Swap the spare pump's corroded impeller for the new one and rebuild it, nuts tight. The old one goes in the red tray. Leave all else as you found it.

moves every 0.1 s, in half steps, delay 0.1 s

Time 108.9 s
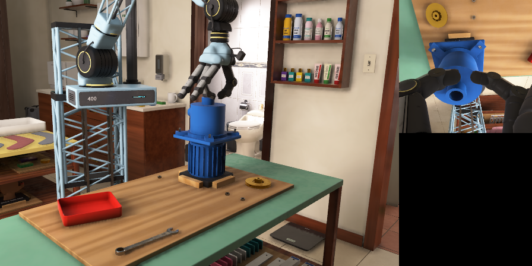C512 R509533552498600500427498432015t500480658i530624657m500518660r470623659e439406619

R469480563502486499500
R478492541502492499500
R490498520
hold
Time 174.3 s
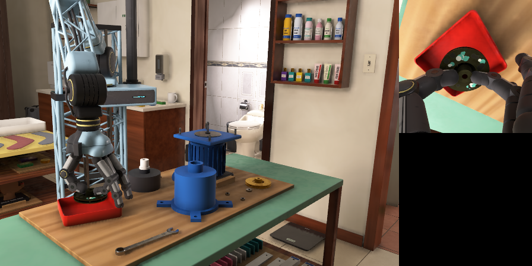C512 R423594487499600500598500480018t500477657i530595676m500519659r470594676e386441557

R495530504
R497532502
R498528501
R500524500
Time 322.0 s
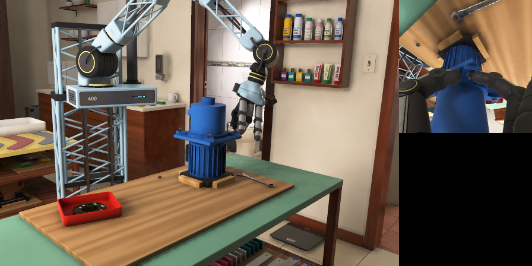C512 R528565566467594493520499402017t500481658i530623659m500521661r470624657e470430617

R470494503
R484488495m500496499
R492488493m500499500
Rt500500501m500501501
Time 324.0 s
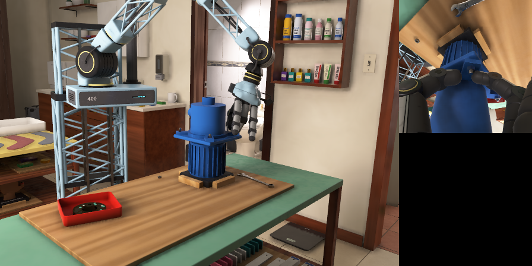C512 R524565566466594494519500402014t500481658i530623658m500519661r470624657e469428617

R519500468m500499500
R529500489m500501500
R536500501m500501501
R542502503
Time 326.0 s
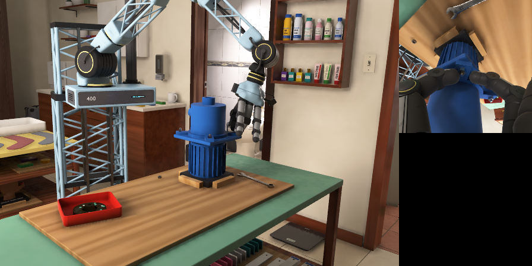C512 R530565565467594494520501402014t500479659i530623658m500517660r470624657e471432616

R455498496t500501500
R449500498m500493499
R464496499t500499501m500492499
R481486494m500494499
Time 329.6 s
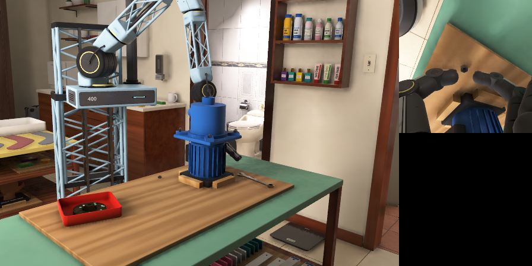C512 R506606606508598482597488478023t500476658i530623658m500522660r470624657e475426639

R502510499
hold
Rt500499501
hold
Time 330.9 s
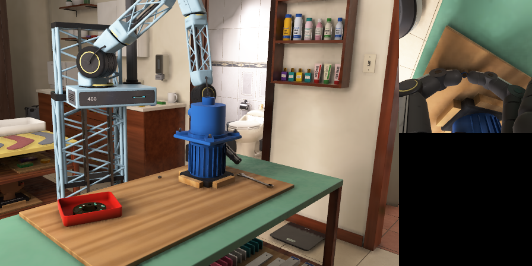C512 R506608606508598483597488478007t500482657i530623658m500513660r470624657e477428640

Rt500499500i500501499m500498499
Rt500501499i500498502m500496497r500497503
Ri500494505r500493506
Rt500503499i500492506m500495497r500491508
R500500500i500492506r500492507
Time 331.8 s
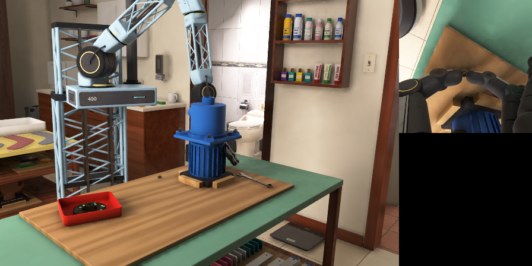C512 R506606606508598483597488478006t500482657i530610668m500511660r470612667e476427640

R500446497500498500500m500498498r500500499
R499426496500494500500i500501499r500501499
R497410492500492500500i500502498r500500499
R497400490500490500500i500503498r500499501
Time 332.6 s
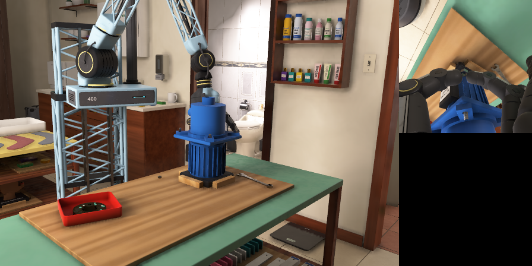C512 R506573602510598483598488488006t500482657i530609668m500511660r470610669e445406628

R492420449500492500500i500494503m500495498r500496502e426468488
R490444440502492499500t500503499i500494503r500494503e446480485
R491470442i500496503r500494503e469494478
R495490459501498502500i500497502r500495503
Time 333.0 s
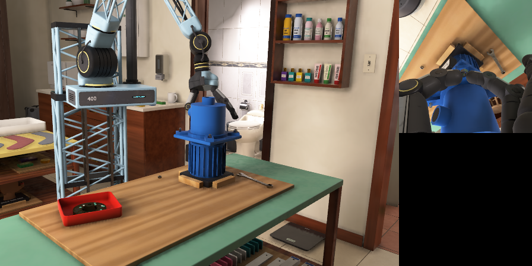C512 R504558591511598484599487493005t500482658i530603671m500511660r470605671e429399625

Rm500496498
Ri500501499m500497499r500501500
Ri500505497r500505497
Rt500502499i500507496r500506496
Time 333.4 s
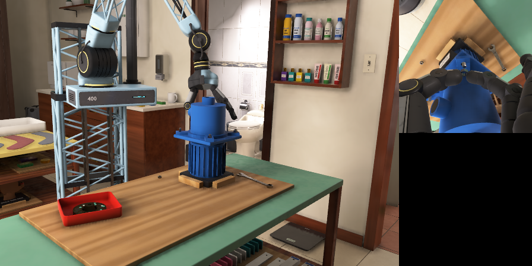C512 R503558588511598484599488494005t500483658i530602673m500512661r470602673e427399622

R500502500498500501500i500506497r500506496
R501504502498500507500
R504508502497500510500i500503498m500496498
R507510502497500512500
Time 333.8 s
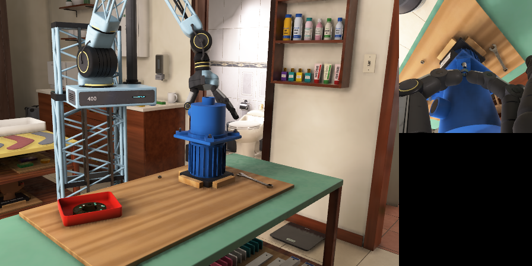C512 R504558588508598483599491494005t500483658i530609669m500512661r470608669e429400623

R504510502497500512500
R501512502
R500512500498500504500
R498512501
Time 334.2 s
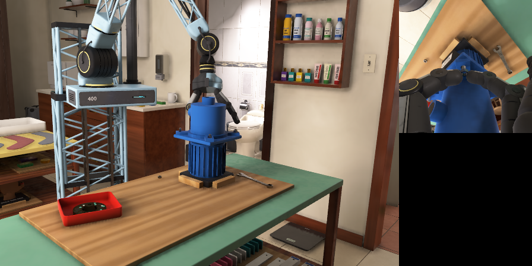C512 R504561588501598481600497494005t500483658i530610668m500512661r470609669e434402622

R500510500
R500510500
R500506500
hold
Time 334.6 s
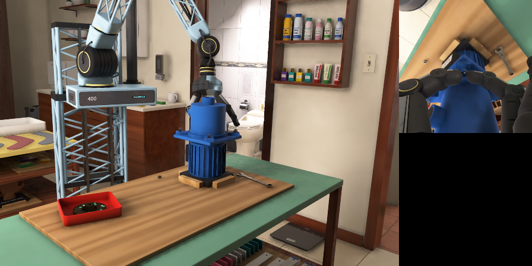C512 R504563588501598481600498494005t500482658i530610668m500511661r470609669e436403622

hold
Rt500501499m500498499
Rt500501500m500499500
Rt500499500m500501500
hold
Rt500498500m500502500
Rt500498500m500502500
Rt500497500i500502499m500504500r500502499
Rt500499500i500508495m500505500r500509494
Ri500511492r500511492
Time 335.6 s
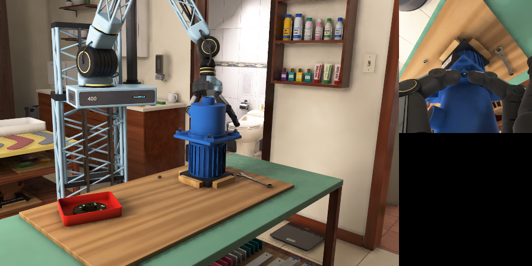C512 R504563588501598481600498494011t500480658i530611667m500514661r470610668e436403622

Rt500501500i500510492r500511491
R498500497496500501500i500506495r500508494
R496498488487500502500m500500499r500506496
R497496482481500504500i500505496
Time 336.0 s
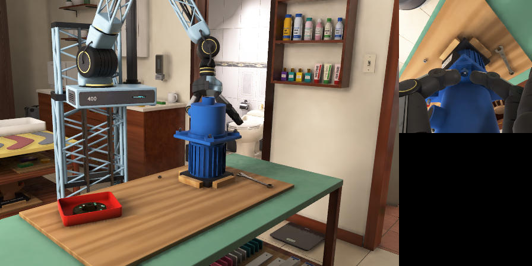C512 R504563587500598479600498494014t500480658i530620661m500517661r470623658e437403623

R498494484480500503500i500503497
R498496487484500502500r500501499
R498498491488500501500
R502502493
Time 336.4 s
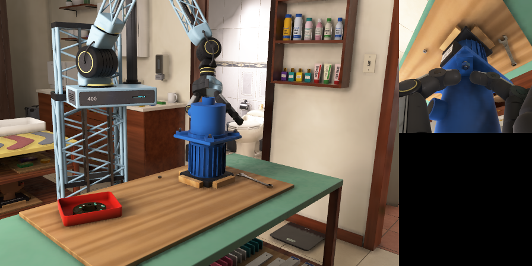C512 R503562584498594467600499494013t500480658i530624658m500517660r470623659e440403629

R512508496
R514510502
R510506517
R508500531
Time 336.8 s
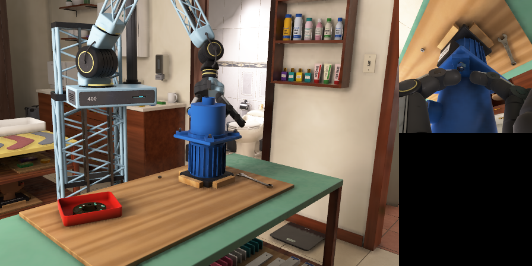C512 R505564584498594466600500494013t500480658i530624657m500517660r470623659e443404630

R510500537
R505502534
R483504520t500504498
R467502502t500506498
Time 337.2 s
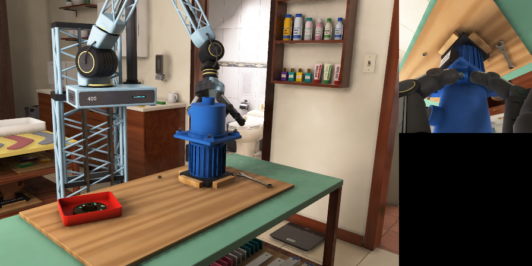C512 R506564590498594466600500494016t500477659i530624657m500517660r470623659e444404632

R471498481t500503499
R486498468t500501500m500499500
R487502460
R495502466m500495499
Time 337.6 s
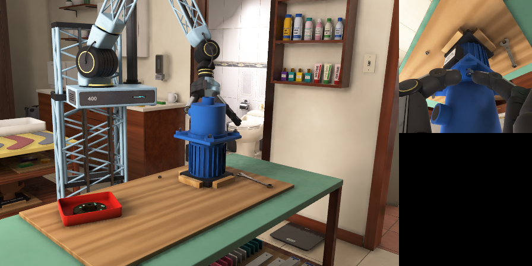C512 R502564587499594466600499494016t500481658i530624657m500521661r470623659e441402632

R518502481m500495499
R537500500
R527500520m500499500
R513500530m500501500
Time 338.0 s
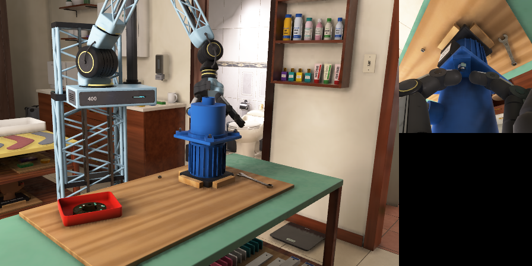C512 R505564584498594466600500494011t500481658i530624657m500516660r470623659e443404630

R510500537
R505502536
R484504522
R467502499t500505498
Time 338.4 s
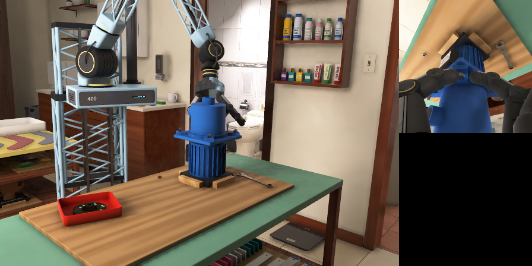C512 R506564591498594466600500494016t500478659i530624657m500517660r470623659e444404633

R470500480
R486500468t500501500
R487502462m500496499
R495502466m500495499
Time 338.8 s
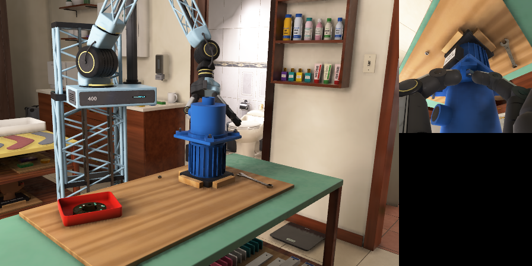C512 R502564587499594466600499494016t500481658i530624657m500521661r470623659e442403633

R518500481m500494499
R537500500m500497499
R527500520m500499500
R513500530m500501500
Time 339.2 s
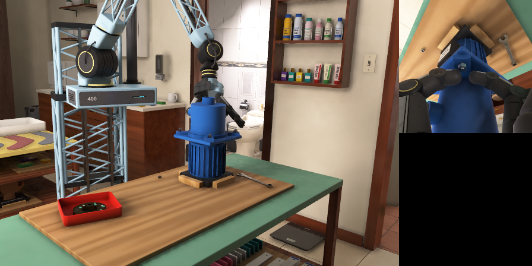C512 R505564584498594466600500494011t500481658i530624657m500516660r470623659e443404630

R510500537
R505502536
R484502522t500504498
R467502500t500505498
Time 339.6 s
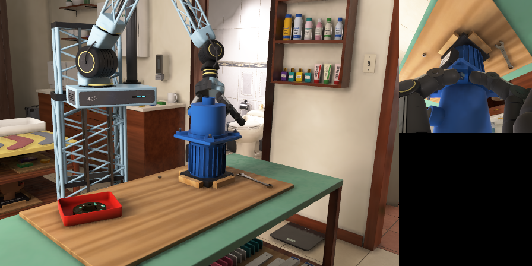C512 R506564591498594466600500494015t500478659i530624657m500517660r470623659e444404633

R472500479
R485500469t500501500
R487502462
R494502465t500499500m500495499
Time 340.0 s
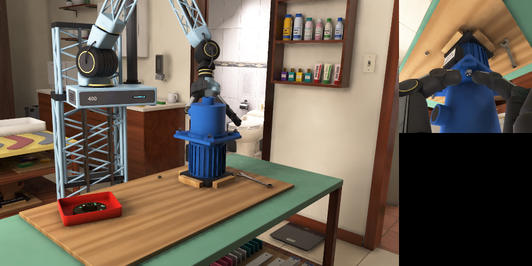C512 R502564587499594466600499495016t500482658i530624657m500521661r470623659e442403633

R519502479m500494499
R537500500m500497499
R527500520m500499500
R511498532m500501500
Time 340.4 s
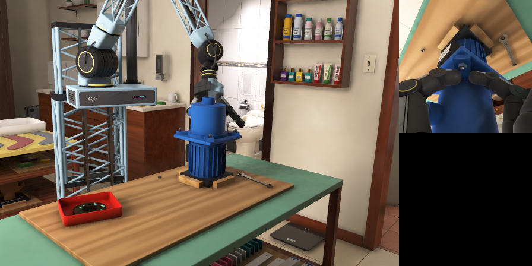C512 R506564584498594466600500494011t500481658i530624657m500516660r470623659e443404630

R507500537
R503502535
R484502522t500504499
R468502501
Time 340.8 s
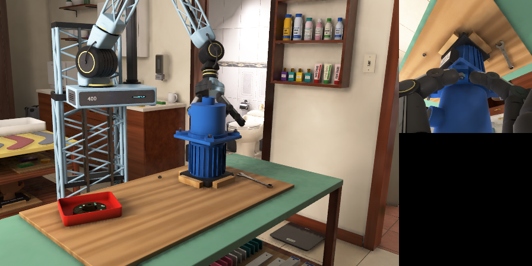C512 R506564590498594466600500494015t500478659i530624657m500517660r470623659e444404633

R471500481
R483500468t500501500e490500480
R486502461
R494502465m500495499
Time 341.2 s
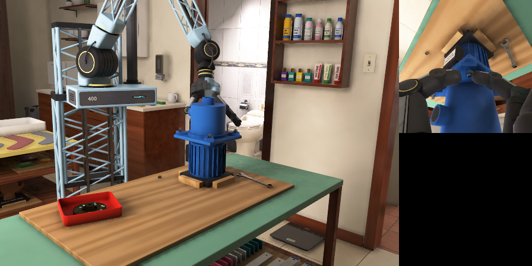C512 R502564587499594466600499494016t500481658i530624657m500521661r470623659e442403633

R520502480
R537500500
R527500520m500500501
R510498530m500501500
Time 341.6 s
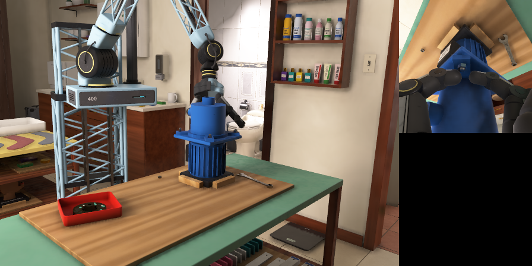C512 R506565584498594466600500494011t500481658i530624657m500516660r470623659e443404629

R510500537
R503502535
R484504522
R467504500t500505498
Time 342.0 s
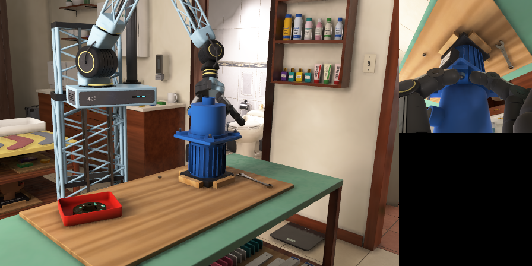C512 R506564590498594466600500494015t500478659i530624657m500517660r470623659e444404632

R473500480t500502499
R485500469
R486502461m500496499
R485498464m500495499
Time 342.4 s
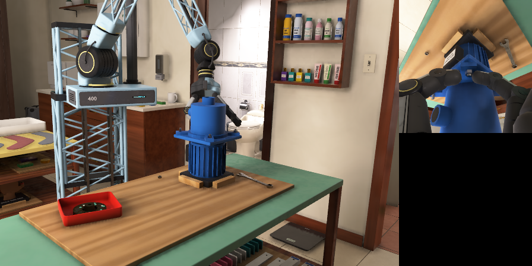C512 R502564587499594466600499494016t500481658i530624657m500521661r470623659e442403632

R494490475m500494499
R503486488m500498499
hold
Rm500501500
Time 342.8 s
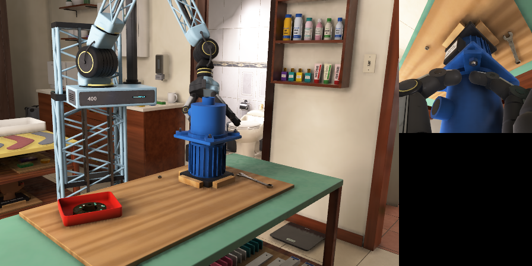C512 R501563582498594466600500494011t500481658i530624657m500516660r470623659e440403630

hold
hold
R519506506
R536512511t500499500
R532512523
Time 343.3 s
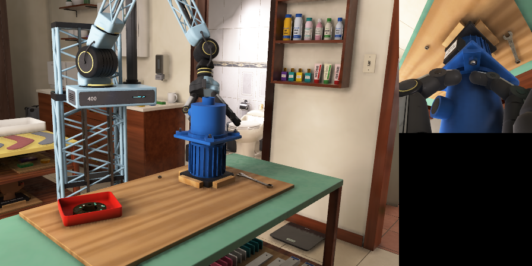C512 R502563582498594466600499494012t500481658i530624657m500517660r470623659e441403630

R515506531
R507498537500500500500
R509500538t500502500
R492502526
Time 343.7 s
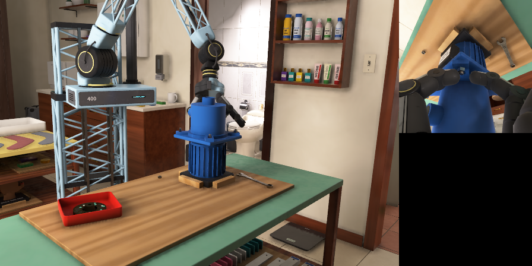C512 R506564587498594466600500494015t500478658i530624657m500517660r470623659e444404631

R469502508t500506498
R466500488
R483500473t500501499
R487502460
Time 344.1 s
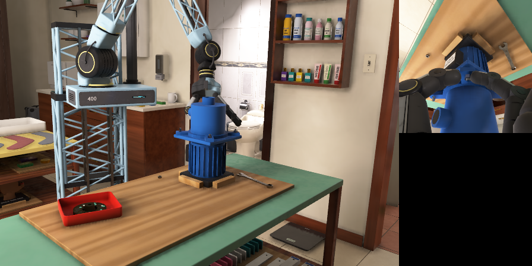C512 R502564591498594466600500494015t500481658i530624657m500520661r470623659e442403634

R489502461t500499500m500495499
R508502474
R534502492m500495499
R534500512m500499500
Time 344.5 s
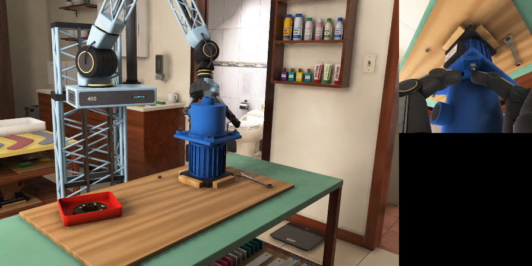C512 R501564583498594466600500494013t500481658i530624657m500517660r470623659e442404630

R516498528
R508498534m500501500
R510502537
R493502528t500503499
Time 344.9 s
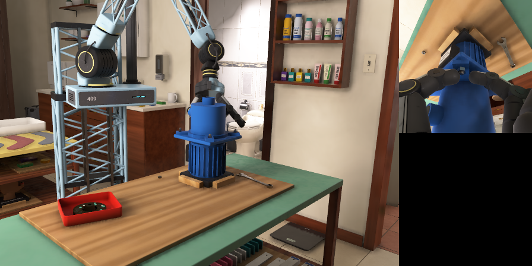C512 R506564587498594466600500494014t500478659i530624657m500516660r470623659e444404631

R470502510t500505498
R466500488t500504499
R481500472t500501500
R486502461
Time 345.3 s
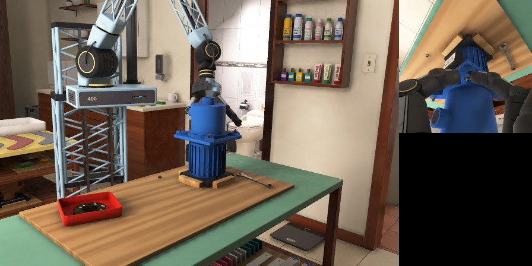C512 R502564590498594466600500494015t500481658i530624657m500520661r470623659e442403634

R487502462
R508502474m500495499
R533502491m500495499
R534502512m500498500
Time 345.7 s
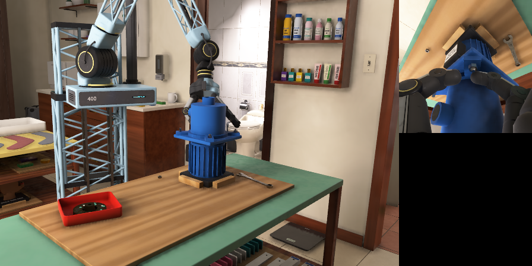C512 R501564584498594466600500494013t500481658i530624657m500518660r470623659e442404630

R517500527m500501500
R509498536
R510502537m500501500
R492502529t500503499
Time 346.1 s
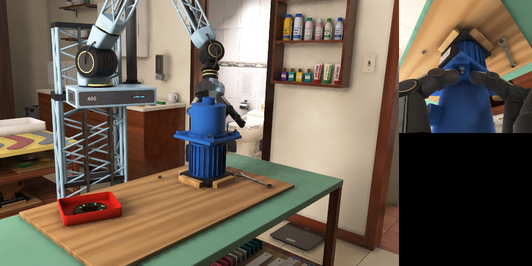C512 R506564587497594466600500494015t500478659i530624657m500517660r470623659e444404631

R471502512t500505498
R469502488
R481500472t500501499
R486502461
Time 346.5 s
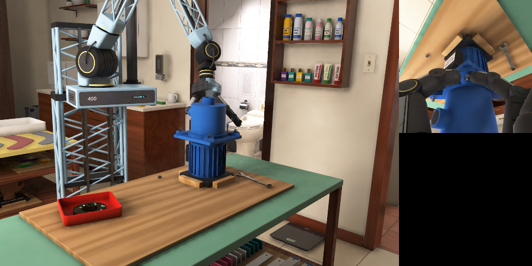C512 R503565590498594466600500494015t500481658i530624657m500519661r470623659e443403634

R487502462m500496499
R508502474t500500501m500495499
R533502491m500495499e515514484
R534500512m500499500e514510495
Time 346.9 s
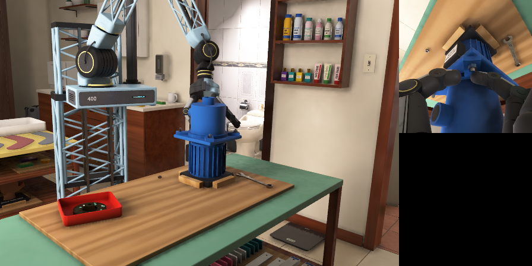C512 R501565584498594466600500494013t500481657i530624657m500518660r470623659e442404631

R518500527
R509500536t500499500
R509502538m500501500
R493504528t500503499
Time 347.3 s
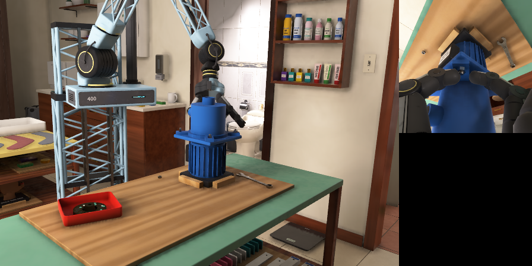C512 R505564587497594466600500494014t500478659i530624657m500516660r470623659e444405631

R471504512
R467502489
R479498471
R483502460m500494498
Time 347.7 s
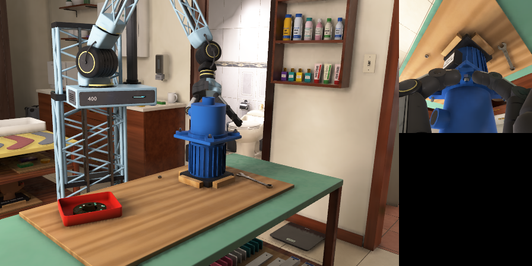C512 R503565590499594466600500494018t500481658i530624657m500522662r470623659e443403633

R487502462m500491498
R509502476m500493498
R534502492m500494499
R534500512m500499500
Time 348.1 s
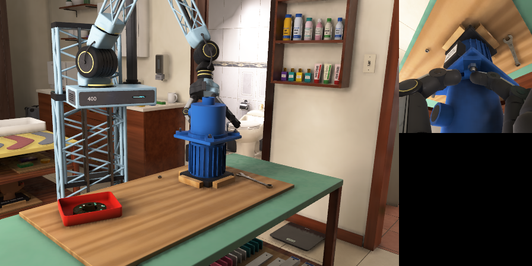C512 R501565583498594466600500494012t500481658i530624657m500516660r470623659e442404630

R521498529t500502499m500502501
R517500537t500506497
R515500536t500507496
R495500526t500510495m500502501
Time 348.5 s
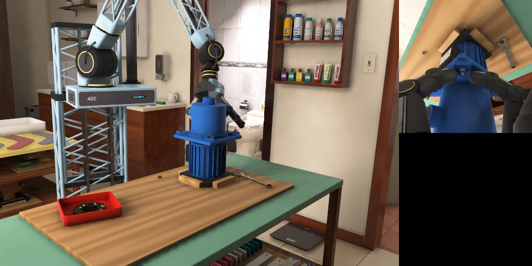C512 R505565587497594466600501494018t500474661i530624657m500515660r470623659e444405631

R472500513t500512493
R471500492t500512494
R480500473500502500500t500505497m500496498
R484502462i500498502m500489495r500500499
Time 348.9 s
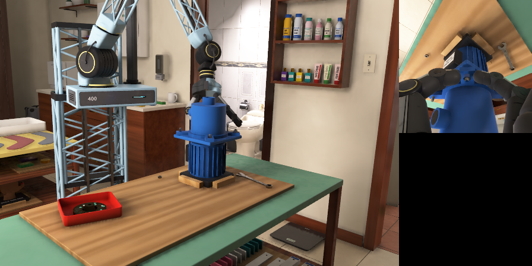C512 R503565590499594466600500495018t500482657i530624657m500524663r470623659e443403633

R483502460t500501499i500493506m500484493r500497503
R490494470t500502499i500493506m500486494r500494505
R497486482i500492506r500494504
R502488493t500496503i500505495m500506504r500506495
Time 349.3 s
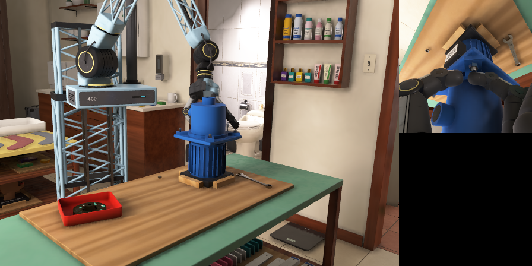C512 R500564583498594466600500494003t500484655i530620661m500511656r470619662e441403630

Rt500496503i500507494
R502500499
hold
R503500500t500499500m500501500
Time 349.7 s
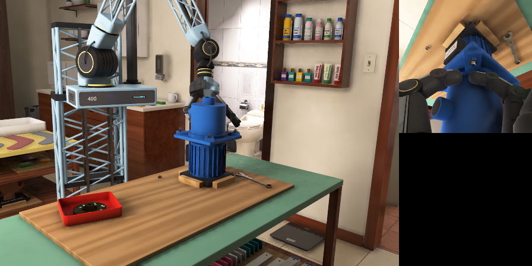C512 R501563582498594466600500494011t500482658i530624657m500516660r470624658e440403630

R518506504
R533512511
R528510521
R515504531
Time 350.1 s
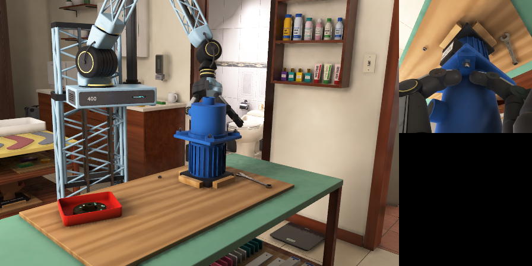C512 R504564583498594466600500493012t500481658i530625657m500517660r470624658e443404630

R509500536
R510504540
R493502530
R471502512t500505498
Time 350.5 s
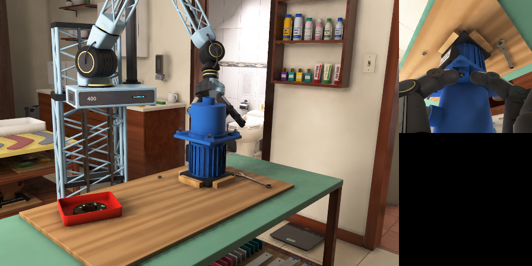C512 R506564589497594466600501493017t500477659i530625657m500517660r470624658e445404632

R468502487
R481500472t500501500
R486502461
R489502461m500496499
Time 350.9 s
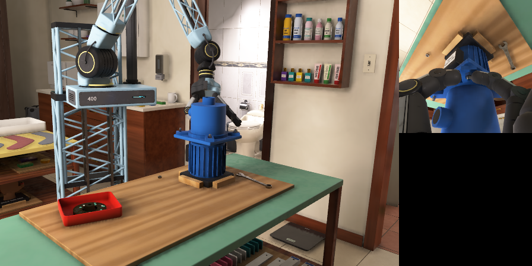C512 R502565589498594465600500494016t500481657i530625657m500520661r470624658e442403633

R508502474m500495499
R533502491
R534500512m500499500
R520498527
